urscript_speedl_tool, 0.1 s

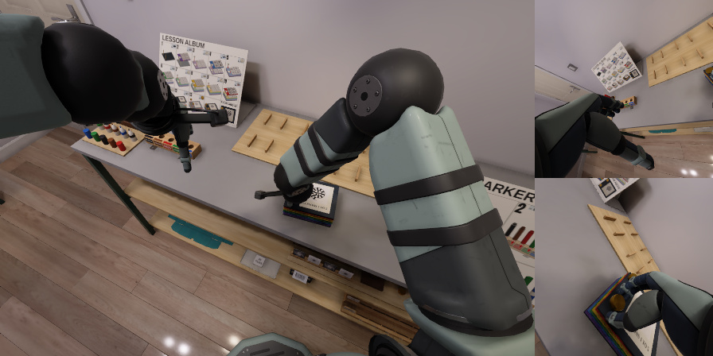R 71 585 402, 1 100 -2, 20 2 98, 29, tips 13 18 105, 20 61 106, 5 58 104, -9 36 47. L -148 305 323, 0 100 0, 21 0 -98, 81, tips 13 10 103, 18 -89 104, 3 -89 105, -11 -90 102. Base. Camera 1458, 0 77 63, 100 0 0

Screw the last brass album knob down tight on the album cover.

speedl(in_tool([0.001, 0.006, 0.000, 0.00, 0.00, -1.75]), a=5) # right
rq_move(163) # right
set_thumb([0.000, 0.000, 0.000]) # right
set_index([0.000, -0.013, 0.000]) # right
set_middle([0.000, 0.008, 0.010]) # right
set_ring([0.000, 0.000, 0.000]) # right
speedl(in_tool([0.000, 0.000, 0.000, 0.00, 0.00, 0.00]), a=5) # left
rq_move(0) # left
set_thumb([0.000, 0.000, 0.000]) # left
set_index([0.000, 0.000, 0.000]) # left
set_middle([0.000, 0.000, 0.000]) # left
set_ring([0.000, 0.000, 0.000]) # left
set_base([0.000, 0.000, 0.00])
